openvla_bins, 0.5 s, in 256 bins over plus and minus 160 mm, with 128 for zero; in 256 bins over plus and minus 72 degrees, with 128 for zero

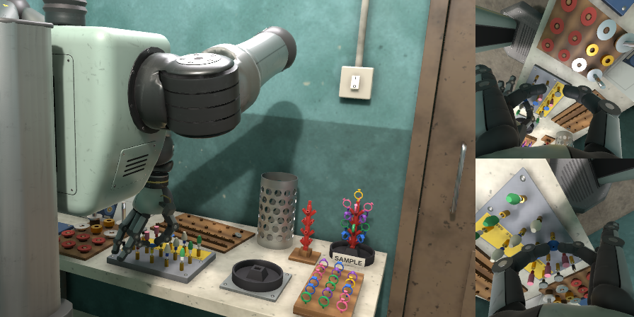R -201 204 1055, -9 98 19, -78 4 -62, 11, tips 0 -16 129, 23 84 143, 0 12 131, -23 77 145. L -330 90 1129, -5 99 12, -6 -13 99, 23, tips 0 21 129, 23 -99 132, 0 -20 130, -23 -102 130. Base. Camera 500, 5 -97 -22

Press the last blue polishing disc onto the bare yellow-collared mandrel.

127 134 130 128 128 128 0 128 128 128 128 128 128 128 128 128 128 128 128 128 128 128 128 128 128 47 128 128 128 128 128 128 128 128 128 128 128 128 128 128 128
